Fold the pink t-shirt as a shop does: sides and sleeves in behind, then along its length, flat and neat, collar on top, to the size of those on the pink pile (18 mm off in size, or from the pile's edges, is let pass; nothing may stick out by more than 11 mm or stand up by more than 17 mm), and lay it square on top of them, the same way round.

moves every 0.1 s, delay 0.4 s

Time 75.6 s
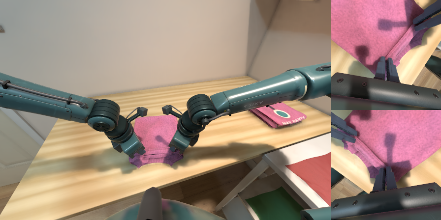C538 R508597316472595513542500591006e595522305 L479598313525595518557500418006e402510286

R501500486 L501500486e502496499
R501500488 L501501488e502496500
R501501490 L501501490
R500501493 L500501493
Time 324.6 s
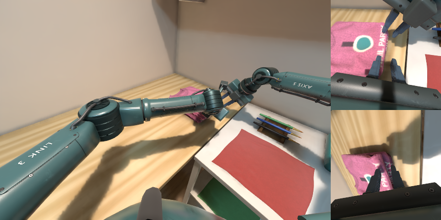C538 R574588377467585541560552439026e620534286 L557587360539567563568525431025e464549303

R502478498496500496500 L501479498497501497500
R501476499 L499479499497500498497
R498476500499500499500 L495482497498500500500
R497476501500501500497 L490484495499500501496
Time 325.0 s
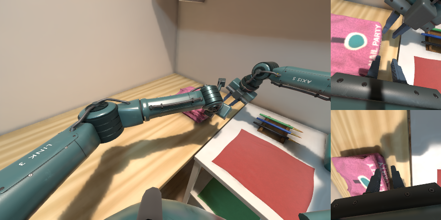C538 R577587374475592532564540435026e618531287 L560585357547569555570509429028e463551303

R495477502 L485485493499500501500
R494478502501500500496 L481486491499500502500
R492479502 L477487490
R492480502501500500500 L475489489500500502496
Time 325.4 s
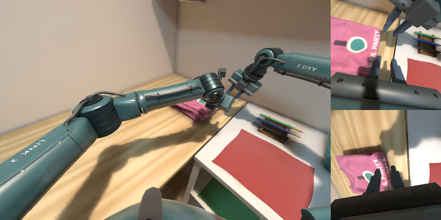C538 R577578373479593529566535433026e617526288 L560577356549570552570504429025e461546304

R492482502501500500500 L473491488499500502500e475491503
R492483502501500500496e495491502 L473492488499500502500
R492485502 L474494489500500502500
R491487502501500501500 L475496489500500502496
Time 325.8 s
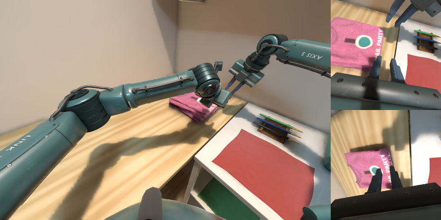C538 R574567374479593529565536433021e615523289 L551570352547571552570505429023e453544305

R492491501501500501500 L477499491499500502500
R493492501502501501496 L478499493
R492493501 L478500494499500501500
R492493501502500501500 L478500495499500501496
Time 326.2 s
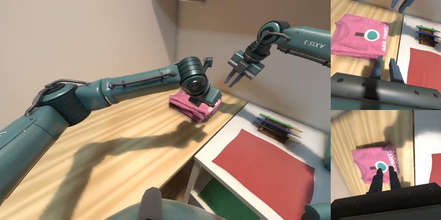C538 R571560375479593531565537434017e613520290 L540567347546573552570506429019e442540306

R492493501 L478500497
R493494500502500501497 L477501498
R492494500 L476501499
R492494500502500501500 L476501499
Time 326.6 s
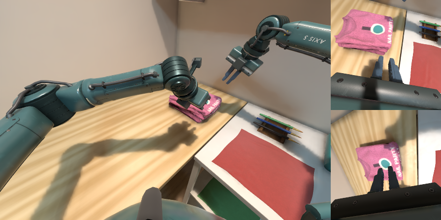C538 R568557375478592533564539434013e612518291 L531566344544574551570507429015e433541305

R491495501 L475501500499500501500
R492496501502501501500 L475501501499500501497
R492496500 L476501503
R493496499501500501497 L477502503
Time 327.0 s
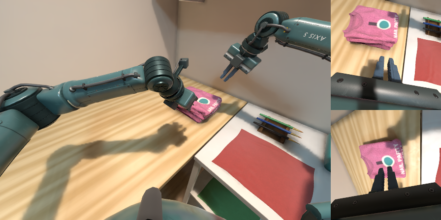C538 R564553375477591535564541435010e612518291 L520566342544574550570507429011e424542303

R493497500501500501500 L478503503
R493498500502500501495 L479503503499500501494
R493499500 L481502503
R494499500 L482501503e485498492
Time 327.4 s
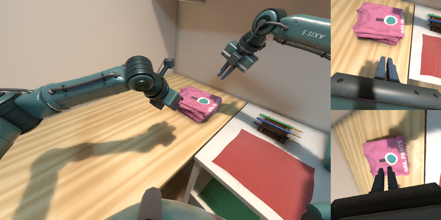C538 R561551375476590537563544436010e611517291 L509567342543575550570507429006e414543300

R495499500501500500500 L484501504
R495499500 L486502503
R496500499501500501500 L489502502
R496500499 L490502503
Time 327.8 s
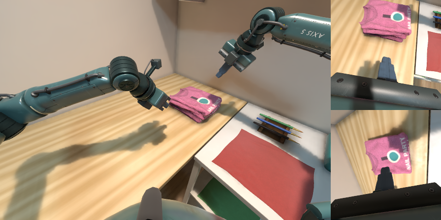C538 R558550375475589539562546437000e611516291 L500568344543576549570507429000e407544296

R498500500 L494501502
hold
hold
hold
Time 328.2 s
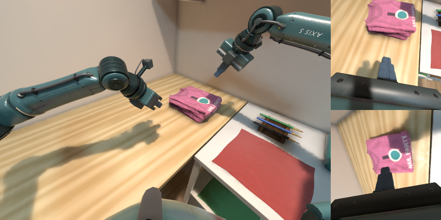C538 R556550375475588540562547437000e610516292 L494568345543576549570507429000e402544293

L503506507499499501510
L506512515497499502519
L508518523496500502500
L510521527495500502523
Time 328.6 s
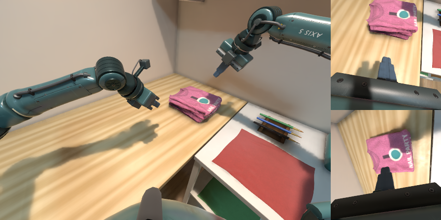C538 R555550375474588541562547437000e610516292 L492569345543576549570507429000e401544292

L512523528494500502500
L513523528495500503514
L513523528495499503500
L514523527496499502500
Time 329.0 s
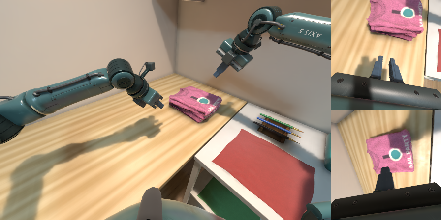C538 R555550375474588540562547437000e610516292 L495574353540579546570505429022e405546295

L515523527497500501500
L515522526498500501500
L513519522498500501500
L510515517
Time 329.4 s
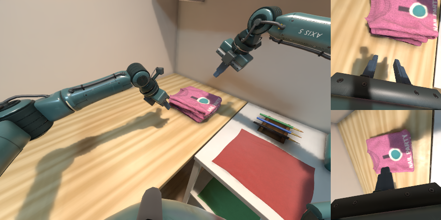C538 R555550375474588540562547437000e610516292 L500584365537584539570502429040e417548301

L506508509500499500500
L502502503500499500500
hold
hold
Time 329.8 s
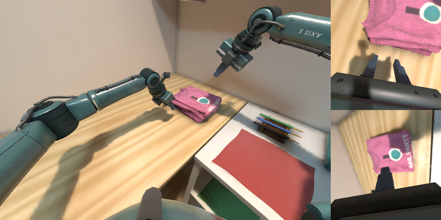C538 R555550375474588540562547437000e610516292 L506593375536587535570500429040e431551304

hold
L501499501
L502499502
L503499503
L503499504
L504499505
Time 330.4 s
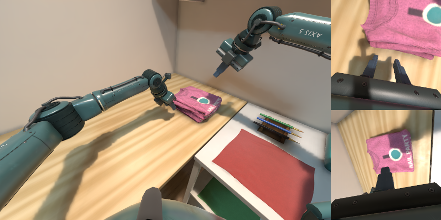C538 R555550375474588540562547437000e610516292 L507594376535587535570500429040e434552304

L505499505
L504499504500501500500
L503500504
L504500504
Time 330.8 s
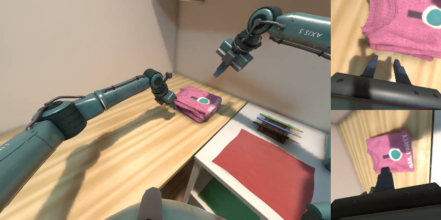C538 R555550375474588540562547437000e610516292 L508594377535587535571500429040e436552305

L504499504
L504499504
L504499504
L504499504
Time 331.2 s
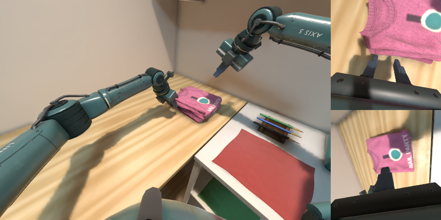C538 R555550375474588540562547437000e610516292 L510594379536587535570500428040e440551305

L504499504
L505499504
L504499504
L503499503
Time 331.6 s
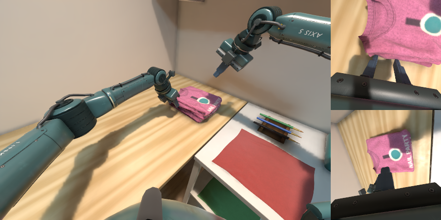C538 R555550375474588540562547437000e610516292 L512593381536587535570500428040e443551305

hold
L501500501
hold
hold
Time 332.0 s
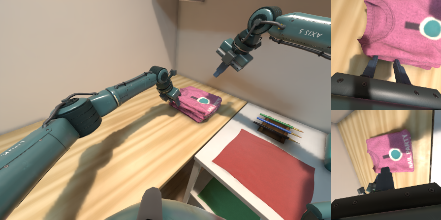C538 R555550375474588540562547437000e610516292 L514593383536587535570500428040e447550305

hold
hold
hold
hold
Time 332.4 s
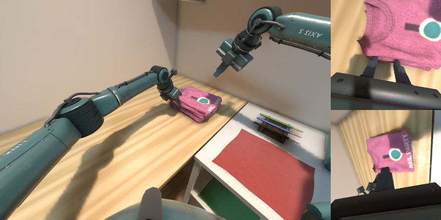C538 R555550375474588540562547437000e610516292 L514593383536587535570500428040e448550305

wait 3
L501500501
L502499501
L503499502
L502499502
L502499502
L501500501500499500500
hold
hold
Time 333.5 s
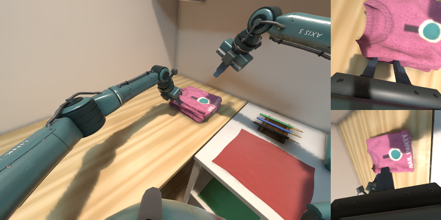C538 R555550375474588540562547437000e610516292 L515593384536587535570500428040e450549305

L500500500
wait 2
L495500496
L490500492e477499500
L487501488501500500500e470500500
L487499485e470502499
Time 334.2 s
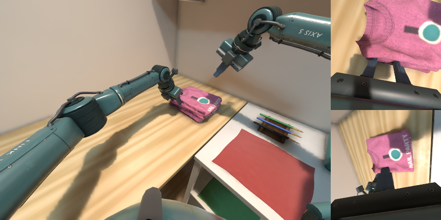C538 R555550375474588540562547437000e610516292 L515592384535587535570500429040e451549305

L488499483
L491497482
L494496480500500501500
L496494478
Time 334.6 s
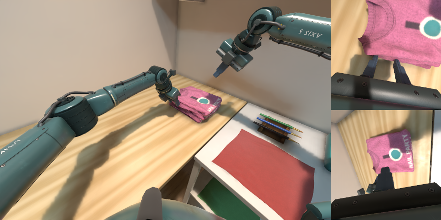C538 R555550375474588540562547437000e610516292 L512592381535586536570501429040e443549305

L498492477501501501500
L500491476
L503489475500500501500
L506488475
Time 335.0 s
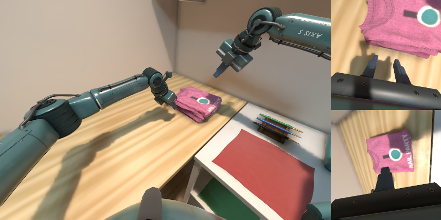C538 R555550375474588540562547437000e610516292 L508592373535586536571501429040e432550304

L507490479500500501500
L506492484
L504496491
L502498497
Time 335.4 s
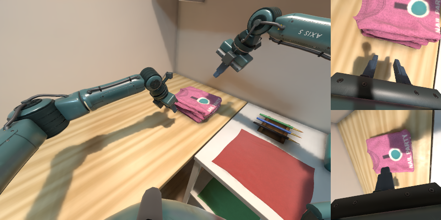C538 R555550375474588540562547437000e610516292 L508588363534586537570503429040e426549303

hold
hold
L504495510501500498504e505494502
L508490521502500497511e511495503
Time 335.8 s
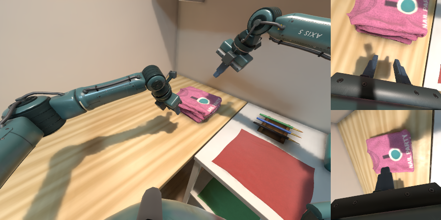C538 R555550375474588540562547437000e610516292 L510584356533586538570504429040e425547303

L511488530502500496500e518498504
L513491534502500495510e521498504
L513494536503500494500
L513497535504500494500
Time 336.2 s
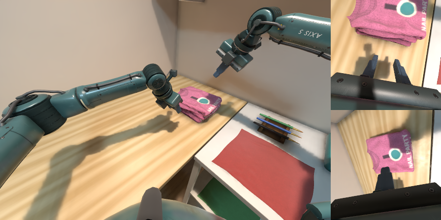C538 R555550375474588540562547437000e610516292 L512582359535585539570503429044e426546303

L512503534504500495500
L511508533504500496500
L509512529503500497500
L507513522503500497500
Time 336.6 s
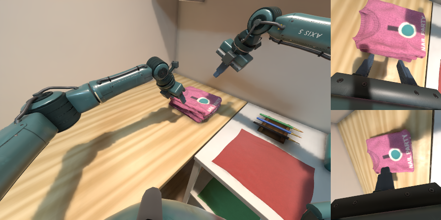C538 R555550375474588540562547437000e610516292 L517579373541581541570500429059e434545305

L504510512
hold
hold
hold
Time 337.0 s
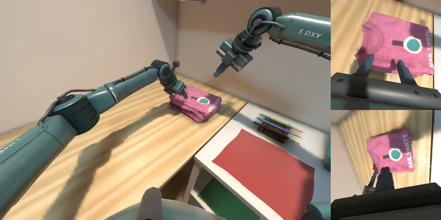C538 R555550375474588540562547437000e610516292 L521582386546577544570500428059e446548305

L500500501
L500501501
L500502500
L500504500
L500504500
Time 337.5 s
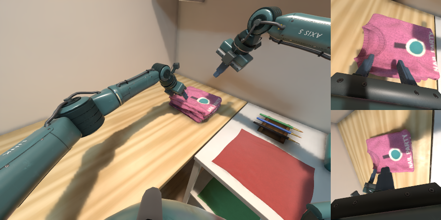C538 R555550375474588540562547437000e610516292 L522584388546576545570500428059e449549305

L500504500
L500503500
L499504500
L500504500
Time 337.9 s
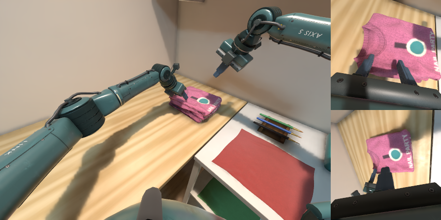C538 R555550375474588540562547437000e610516292 L522585388546576545570500428059e449550305

L500504500
L500503500
L500503500500499500500
L500503500
